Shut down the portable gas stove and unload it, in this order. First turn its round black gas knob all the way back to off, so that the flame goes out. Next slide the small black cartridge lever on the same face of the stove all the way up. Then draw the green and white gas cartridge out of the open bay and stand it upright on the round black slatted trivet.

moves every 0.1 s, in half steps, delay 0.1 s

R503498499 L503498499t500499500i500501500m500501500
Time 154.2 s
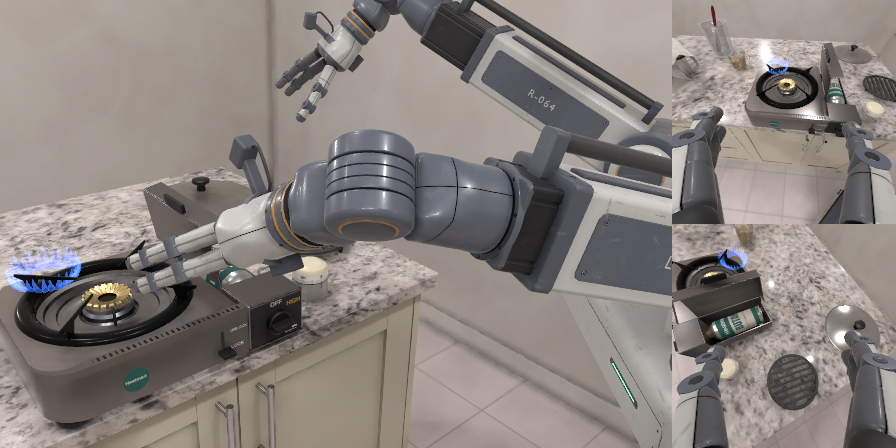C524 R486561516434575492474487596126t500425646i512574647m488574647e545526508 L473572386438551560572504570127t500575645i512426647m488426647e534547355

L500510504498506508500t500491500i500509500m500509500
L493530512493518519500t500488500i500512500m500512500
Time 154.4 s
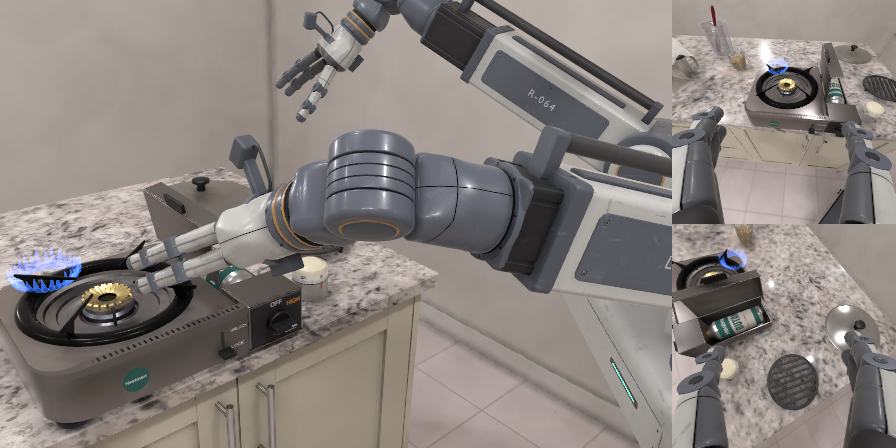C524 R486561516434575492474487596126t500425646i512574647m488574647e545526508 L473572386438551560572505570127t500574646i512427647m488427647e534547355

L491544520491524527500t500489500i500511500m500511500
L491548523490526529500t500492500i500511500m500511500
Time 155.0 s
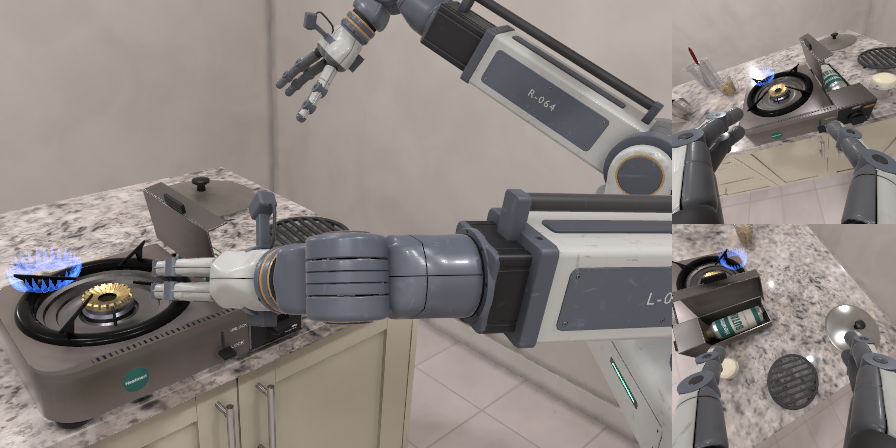C524 R486561516434575492474487596126t500425646i512574647m488574647e545526508 L470585393441540570580534549091t500557646i512449647m488449647e531561356

L505544528490522533500t500492500i500511500m500511500
L506544529490520533500t500492500i500511500m500511500
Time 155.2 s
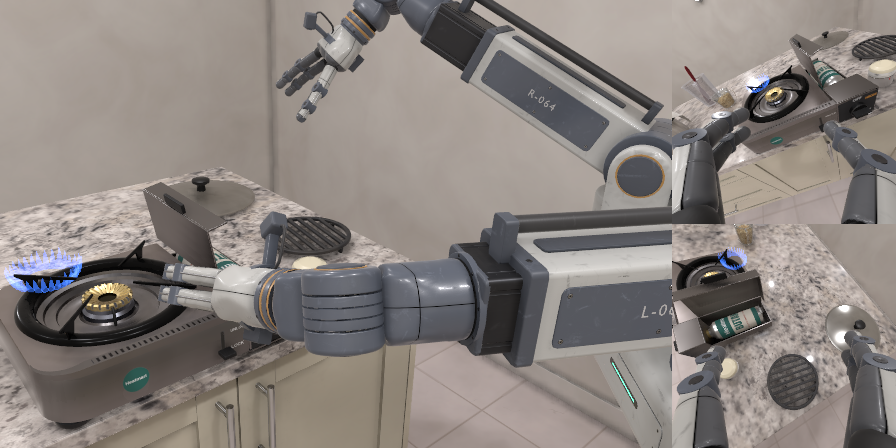C524 R486561516434575492474487596126t500425646i512574647m488574647e545526508 L471590396442535574580545541080t500553646i512456647m488456647e530567356

L511544529490520533500t500491500i500512500m500512500
L512542530491520536500t500491500i500512500m500512500
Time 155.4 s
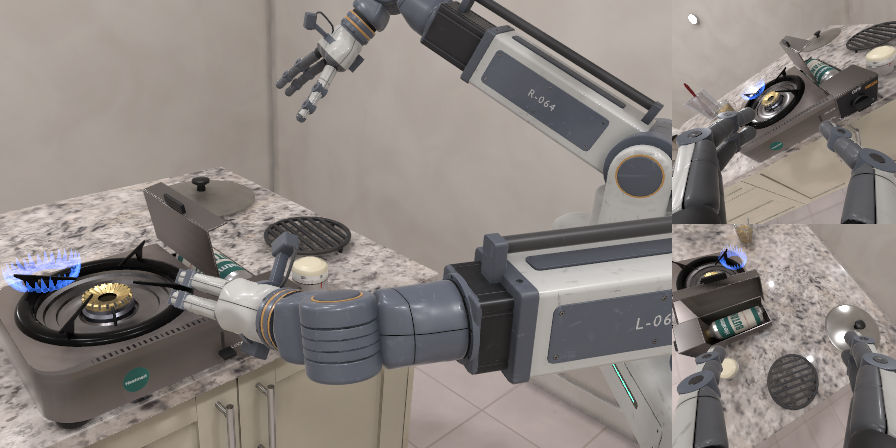C524 R486561516434575492474487596126t500425646i512574647m488574647e545526508 L471594399443531576576555534068t500548646i512462647m488462647e530572357

L515542530491518536500t500491500i500512500m500512500
L518542529491518536500t500489500i500513500m500513500
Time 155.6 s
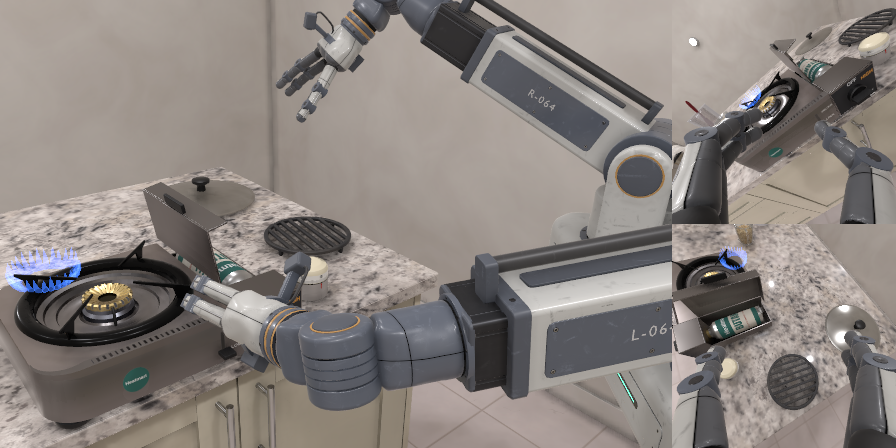C524 R486561516434575492474487596126t500425646i512574647m488574647e545526508 L472599402445526579571565527056t500542646i512470647m488470647e530578358

L520542530490518538500t500488500i500506500m500506500
L521542531490516538500t500487500i500506500m500506500
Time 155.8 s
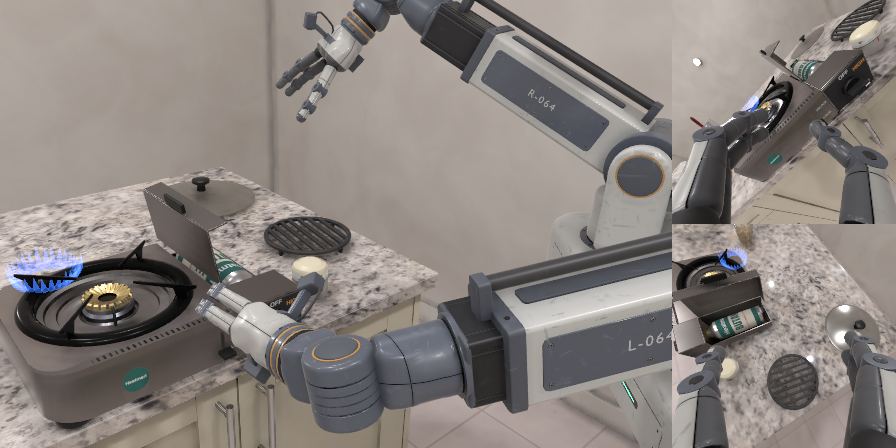C524 R486561516434575492474487596126t500425646i512574647m488574647e545526508 L474603405447522582563575521042t500535646i512477647m488477647e531583359

L523542532490514538500t500487499
L526542531490514538500t500495498i500507498m500507498
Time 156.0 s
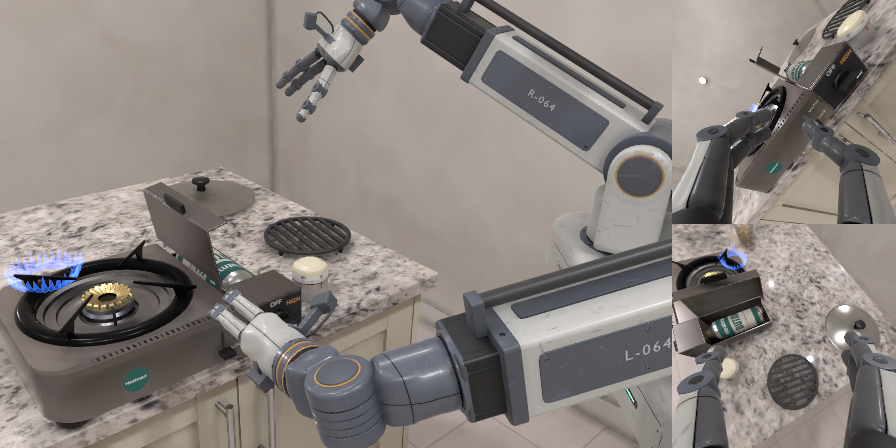C524 R486561516434575492474487596126t500425646i512574647m488574647e545526508 L476608408448518583554583515032t500527646i512479647m488479647e531589361

L527542529490514538500t500485494i500513495m500513495
L529540530490512538500t500496499i500503499m500503499
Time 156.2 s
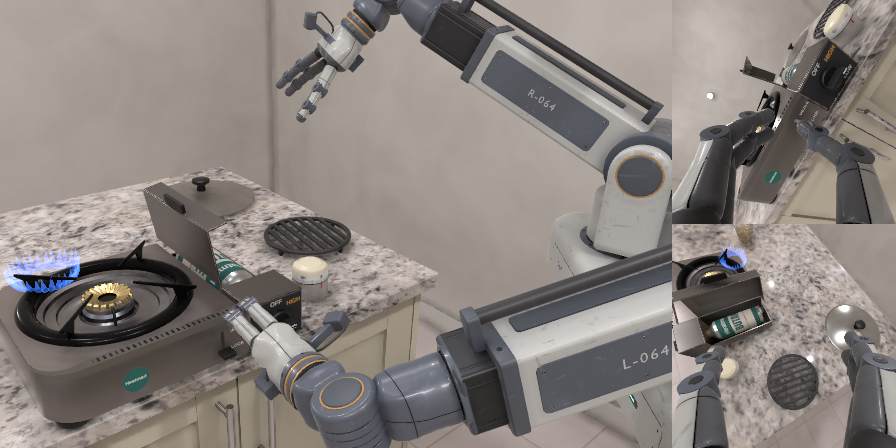C524 R486561516434575492474487596126t500425646i512574647m488574647e545526508 L479612412450514585543590510023t500523645i512483646m488483646e533594362

L529540530490510538500t500489497i500506498m500506498
L530540531489510540500t500504503i500493503m500493503
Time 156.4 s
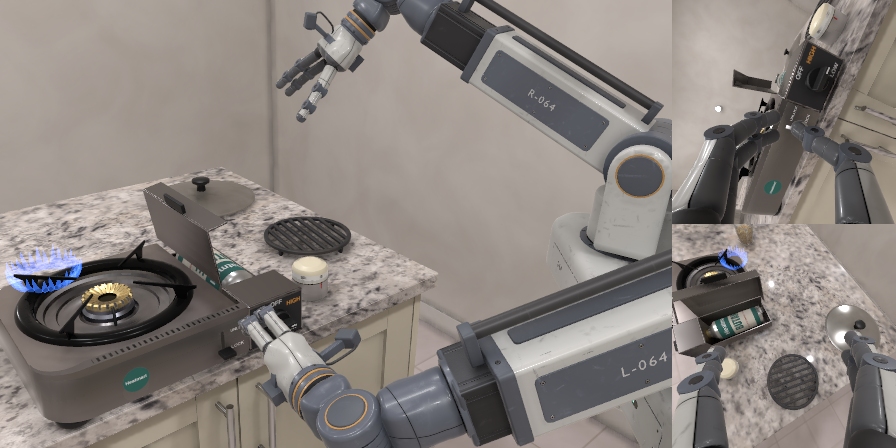C524 R486561516434575492474487596126t500425646i512574647m488574647e545526508 L481616415451511587531595505012t500517643i512488644m488488644e534599364

L530538531488510537500
L528534528488508532500i500493502m500493502
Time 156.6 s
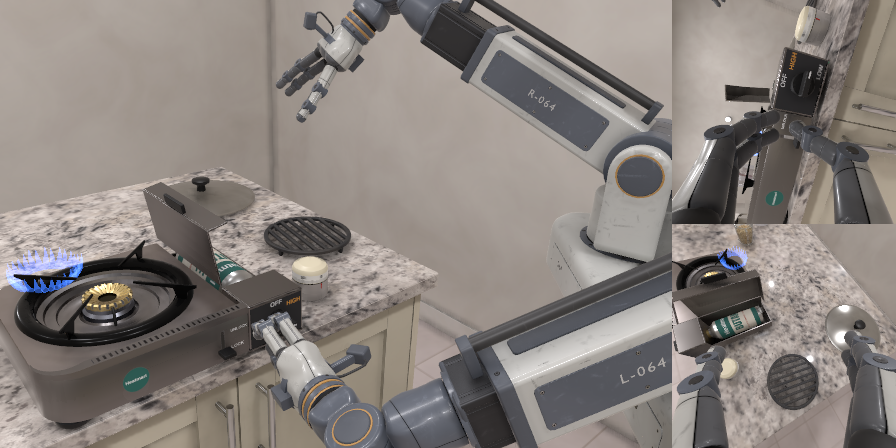C524 R486561516434575492474487596126t500425646i512574647m488574647e545526508 L484620418453508588518598501014t500516644i512486645m488486645e535604366

L521522519491506523500
L511510509495504513500
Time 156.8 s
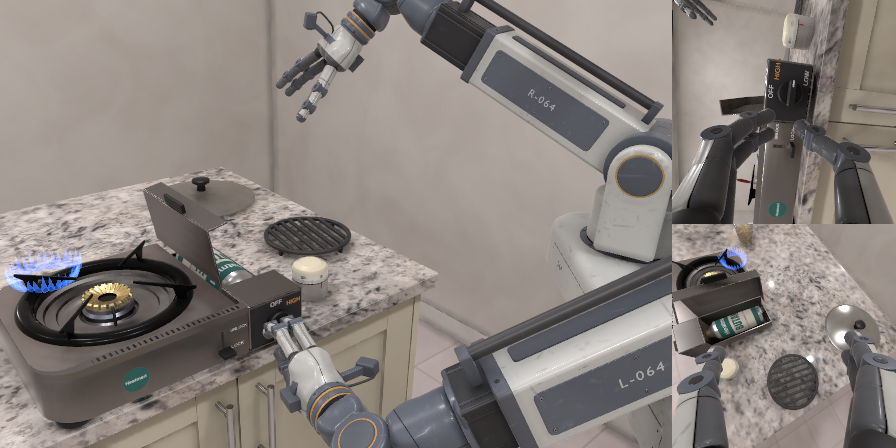C524 R486561516434575492474487596126t500425646i512574647m488574647e545526508 L487624421454506589507600497021t500520645i512482647m488482647e537607368

L503502502
hold
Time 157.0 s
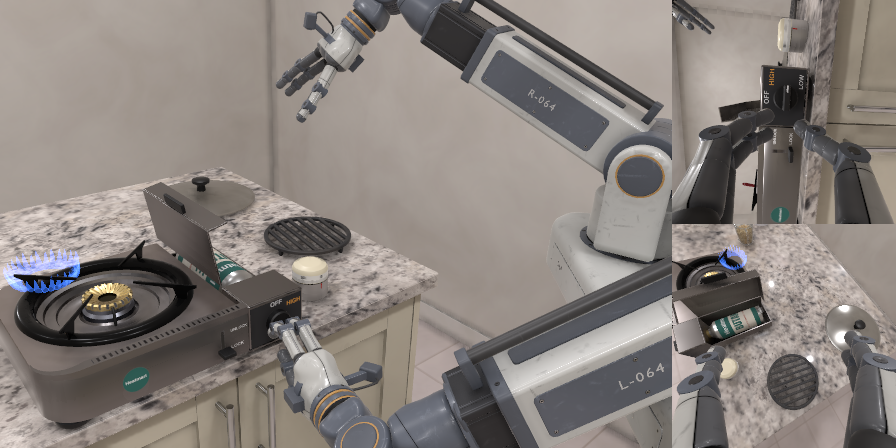C524 R486561516434575492474487596126t500425646i512574647m488574647e545526508 L488625421455506589503600495022t500520645i512481647m488481647e537609368

hold
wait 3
L503496499
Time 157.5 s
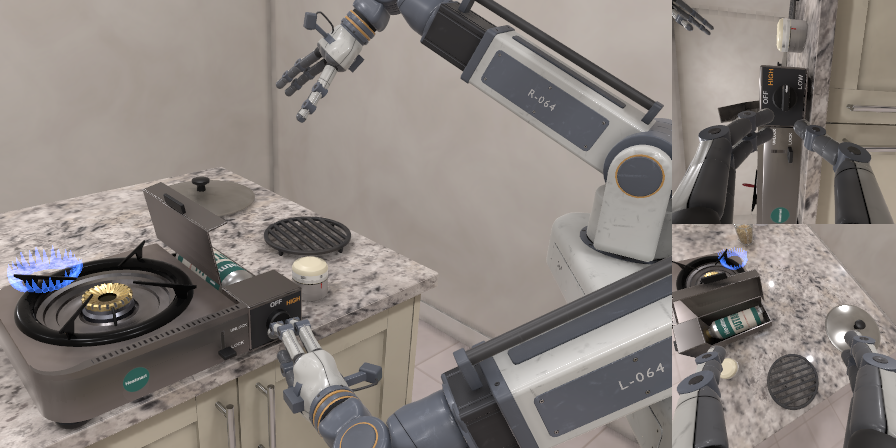C524 R486561516434575492474487596126t500425646i512574647m488574647e545526508 L488625421455506589504600495022t500520645i512481647m488481647e537609368

L503494499
hold
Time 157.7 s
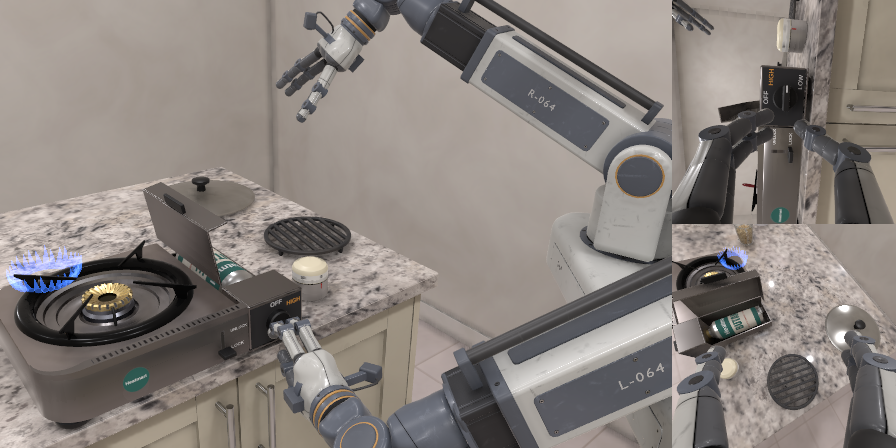C524 R486561516434575492474487596126t500425646i512574647m488574647e545526508 L488625421455506589504600495022t500520645i512481647m488481647e537609368

hold
L501498503
L504502521500496500500
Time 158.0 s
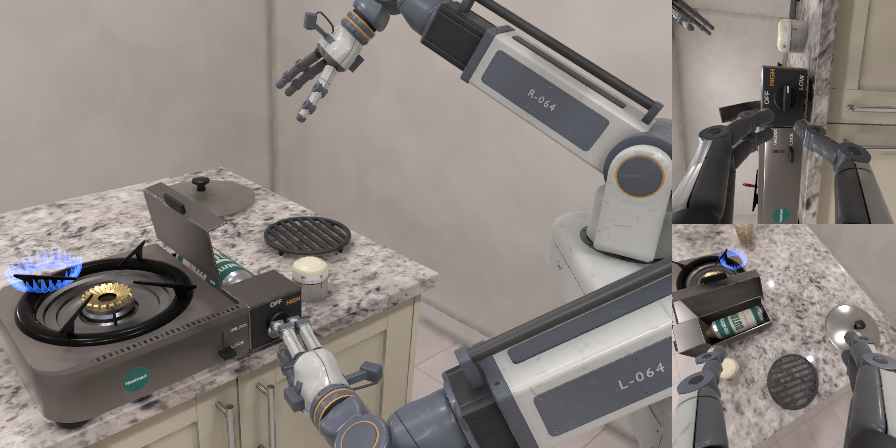C524 R486561516434575492474487596126t500425646i512574647m488574647e545526508 L488624421455506589504600495022t500520645i512481647m488481647e537609368

L506504541499492502500
L507504548499492502500
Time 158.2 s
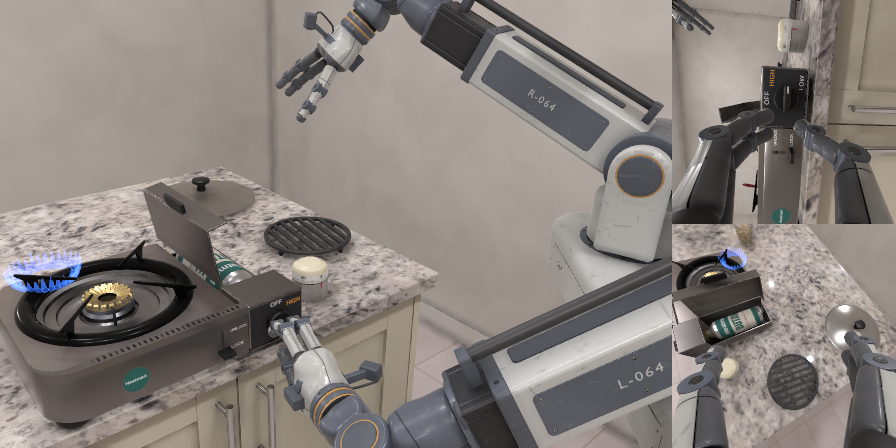C524 R486561516434575492474487596126t500425646i512574647m488574647e545526508 L488624423454506589504600495022t500520645i512481647m488481647e538609370

L504500541501494503500
L500498532501494503500
